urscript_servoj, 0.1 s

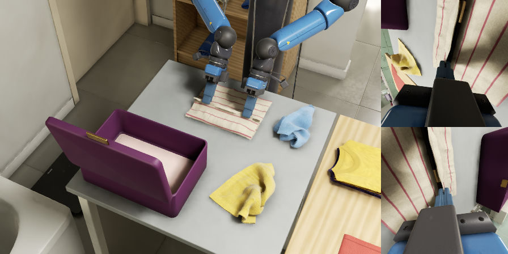R joints -51 -15 98 -31 -60 -31, 374 -12 43, 61 3 -80, 79 4 61, 2. L joints -30 -27 106 -26 -49 -46, 365 137 43, 60 3 -80, -80 -4 -60, 2. Torso joints 774. Base. Camera 1448 541 1225, -58 -34 -74, -50 87 0
servoj([-0.8895, -0.2609, 1.7023, -0.5489, -1.0405, -0.5493]) # right
rq_move(249) # right
servoj([-0.5200, -0.4712, 1.8493, -0.4480, -0.8632, -0.7949]) # left
rq_move(249) # left
set_torso([0.774])
set_base([0.000, 0.000, 0.0000])

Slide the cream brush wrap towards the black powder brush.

servoj([-0.9083, -0.2669, 1.6942, -0.5735, -1.0325, -0.5157]) # right
rq_move(247) # right
servoj([-0.5385, -0.4800, 1.8407, -0.4765, -0.8480, -0.7564]) # left
rq_move(247) # left
set_base([0.000, 0.000, 0.0001])
